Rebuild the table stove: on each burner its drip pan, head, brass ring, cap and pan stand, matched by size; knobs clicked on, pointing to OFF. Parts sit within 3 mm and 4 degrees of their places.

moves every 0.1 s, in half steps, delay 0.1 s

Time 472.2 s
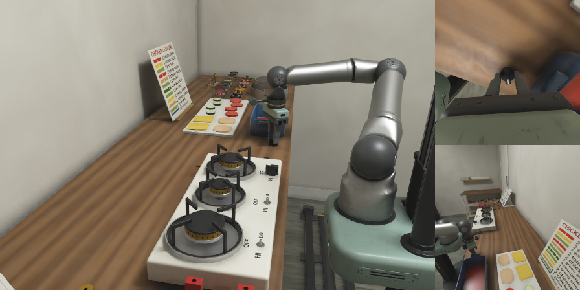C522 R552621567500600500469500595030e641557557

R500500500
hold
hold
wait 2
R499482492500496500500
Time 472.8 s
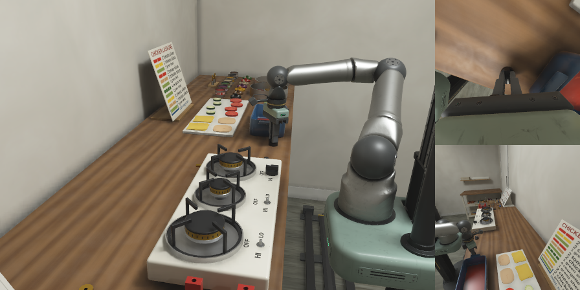C522 R552621567500600500469500595011e641557557

R496462480500488500500
R490452449500470500500e494486494
R483452417500450500500e488490499
R480456397500438500500e478492506
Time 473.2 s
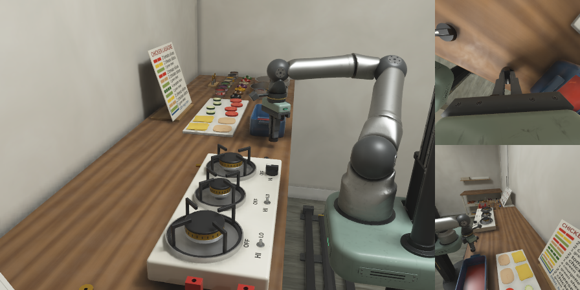C522 R549612556500600500449499586011e640553555

R479460387500432500500e467494511
R479464383498430498500e455494516
R477468381498430498500e441494519
R477472381498428500500e429492518
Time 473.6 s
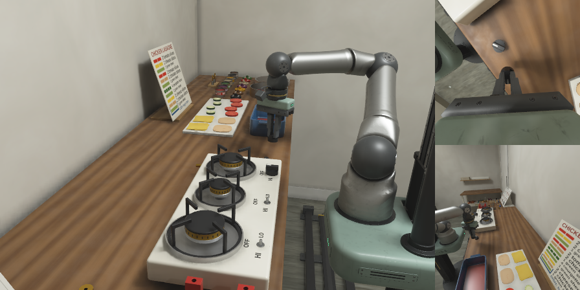C522 R545604531500600501413500549011e630552558

R476474379498428500500e417490515
R476476379500428500500e405488512
R476478379500428500500e392486505
R478478379498428500500e383482495
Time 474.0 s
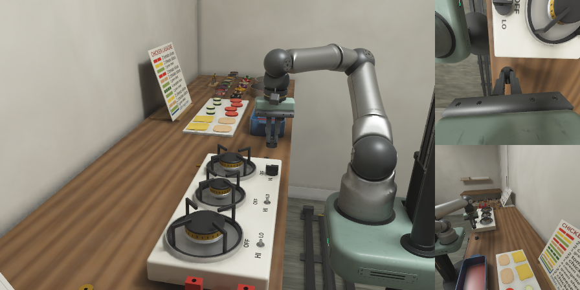C522 R540598504500600501400500495011e610548560

R476482378498428498500e374480486
R476484378498426498500e367480472
R476486378498426500500e368482458
R476490378498428500500e369484446
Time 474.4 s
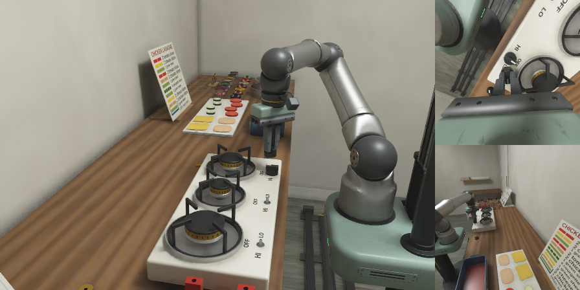C522 R535594478500600500418500443011e582544554

R476496377500428500500e370486434
R477500381500430500500e380490427
R477506389498434500500e392500424
R479516407498446502500e411508435
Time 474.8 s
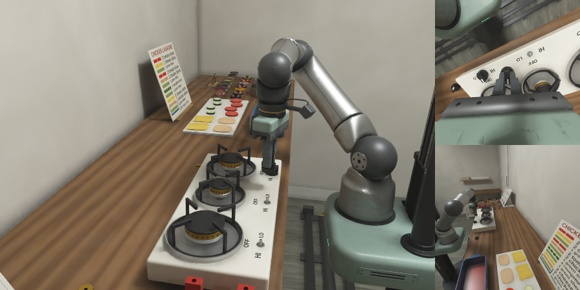C522 R530594452501600501458501409011e555541538

R482524431498458502500
R491526459498474500500
R498524480500488500500
R504514494
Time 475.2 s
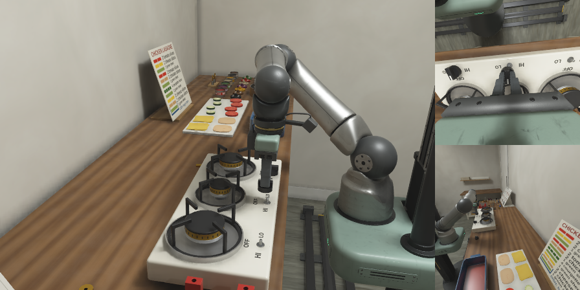C522 R528600441500600500479500402011e545543530

hold
hold
hold
R504506496
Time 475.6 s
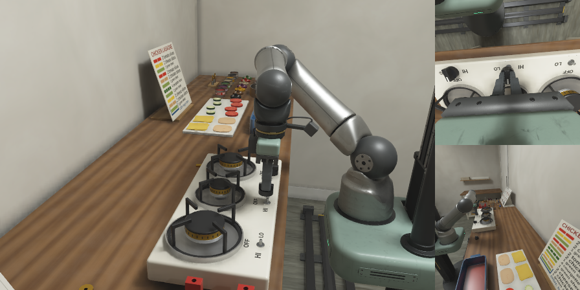C522 R528600441500600500480500402011e545543530

R505510492
R504510494
R502510498
R502512500
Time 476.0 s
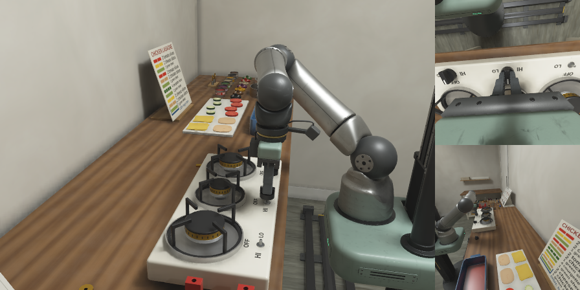C522 R529603440500600500479500402011e544543529

R502512500
R500512500
R500512500
R500506500
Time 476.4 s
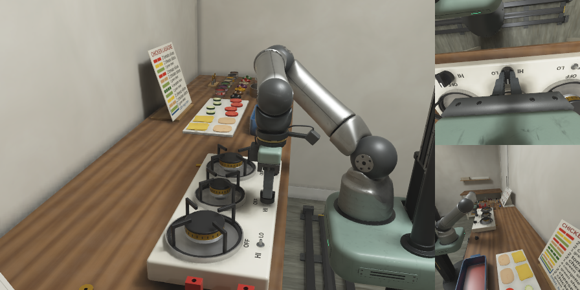C522 R529605440500600500479500402011e544544529

hold
hold
R500510500e494508502
R500518500e492512503
R500524500
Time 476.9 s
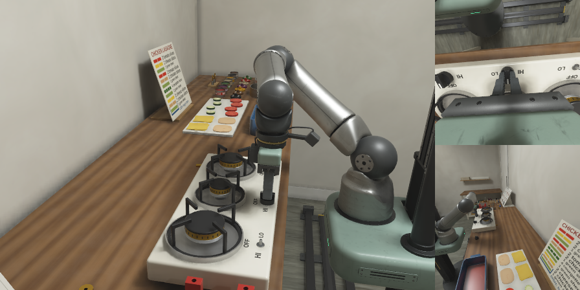C522 R529606440500600500479500402011e543545529

R500528500500500500500
R500530500
R498528500
R498522500
R500512500
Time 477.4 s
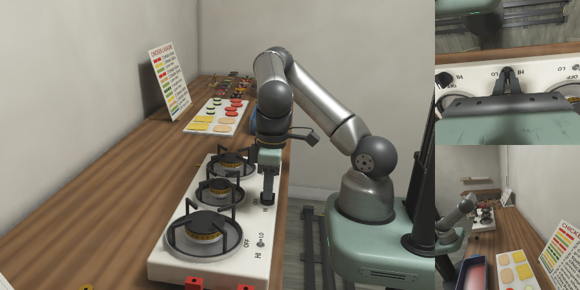C522 R529606440500600500479500402011e543545529

R500506500
R500498500
hold
hold
R500498500500500500512
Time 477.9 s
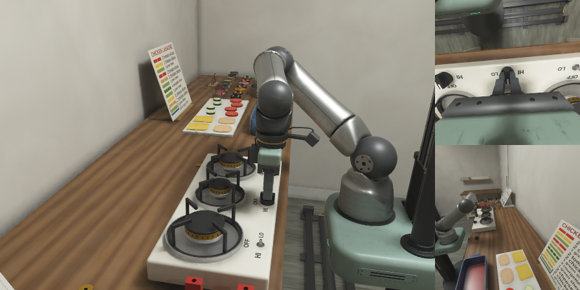C522 R529606440500600500479500402011e544544529

hold
R500496500
R500484504
R501472512500504500500
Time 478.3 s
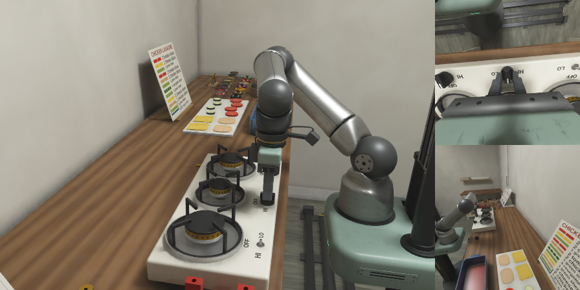C522 R529604440500600500479500402023e544544530

R505472544500516500500e533500537
R510478577500526500500e557508566
R514486605500534500500e583514584
R519490619502538500507e599520588
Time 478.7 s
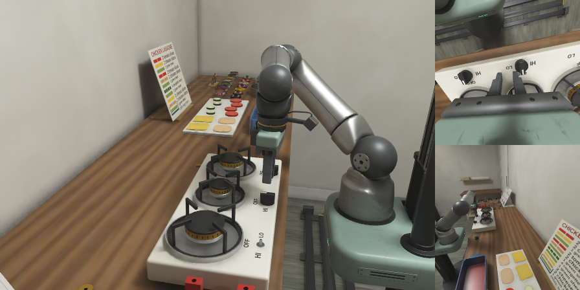C522 R531599456500600500462500407023e557545542

R520492623500540500500e611526585
R518496625500542498500e614532577
R518502625500542498500e618536565
R518506625502542500500e640512543
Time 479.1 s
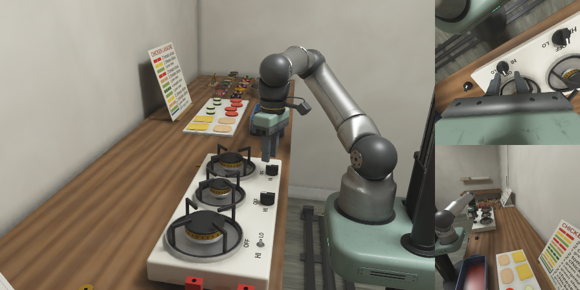C522 R535598483500600499435499424030e582552560

R520512625502542500500e643506527
R518520621502540500500e637498507
R515532617500538500500e618506501
R516540605502536500500e591522505
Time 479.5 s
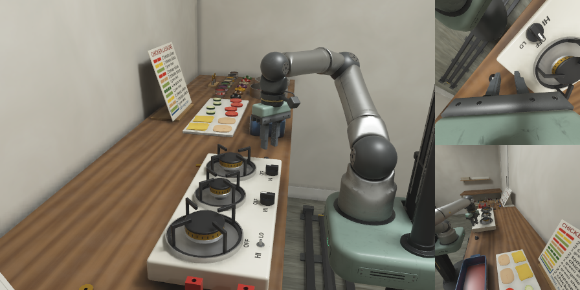C522 R539602509500600499415499447030e612553563

R511550583502528500500e562520503
R506552554502518500500e547492488
R504544528e527488488
R501532512500504500500
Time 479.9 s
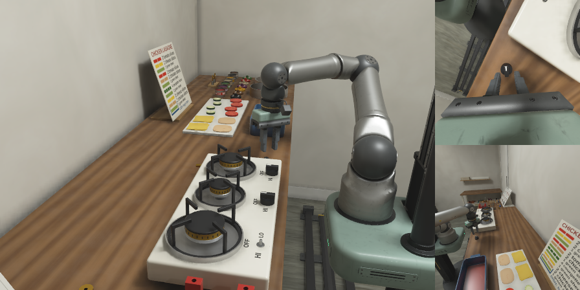C522 R541613523500600500408500460030e622555562

R498518504500502500500
hold
hold
hold
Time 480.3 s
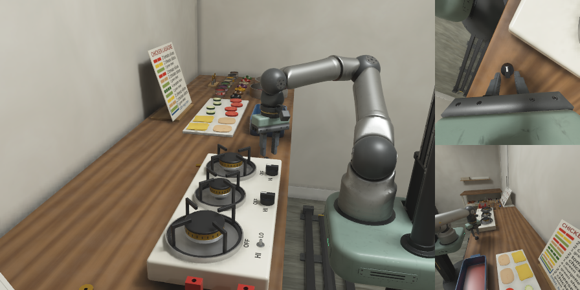C522 R541615523500600500408500461030e622555562

R502510500
R502520498
R500522498
R498520500
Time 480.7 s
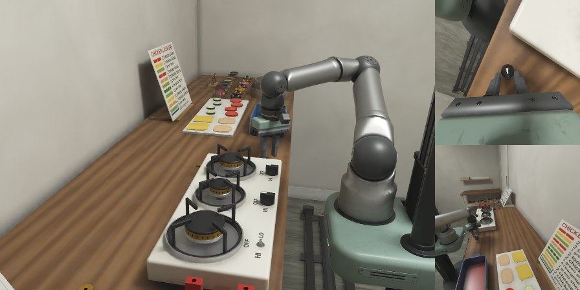C522 R541618523500600500408500461030e622556563

R500516500
R500512500
hold
R500502500
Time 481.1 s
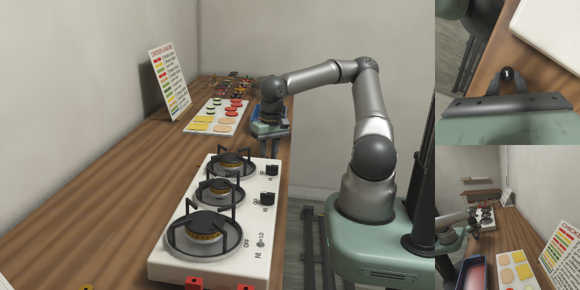C522 R541621523500600500408500461030e622557563

R500500500500500500470
R500500500
hold
hold
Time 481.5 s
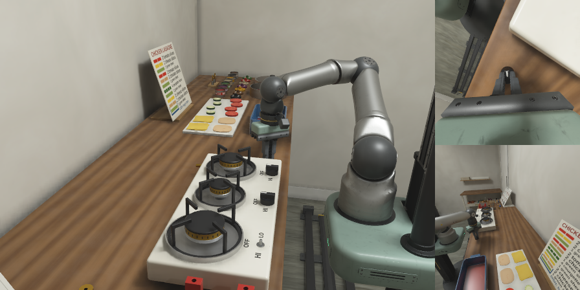C522 R541621523500600500408500461011e622557563

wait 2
R500476500e504498500
R500450498e504486494
R499430482500510500500e499464482
R493420460500522500500e488444471
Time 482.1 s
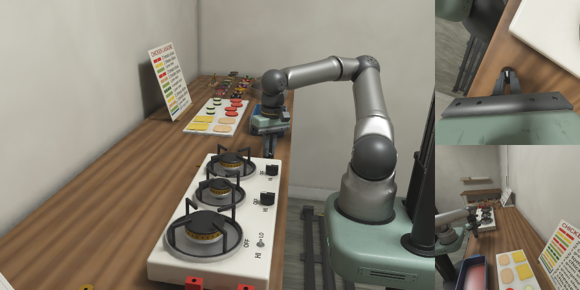C522 R541612521500600500407500464011e622553561

R486428427500536500500e471424458
R482444399500550500500e456408445
R479460383500558500500e450404432
R478472379498562500500e449404418
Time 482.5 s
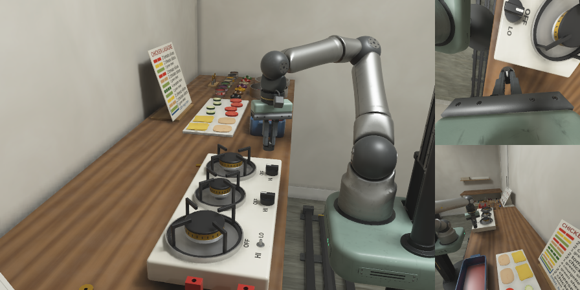C522 R537598501500600501400500498011e614534549

R478480377498564500500e453408407
R478484377498564500500e454414395
R478488377498564500500e459424387
R478492375498564500500e462432377
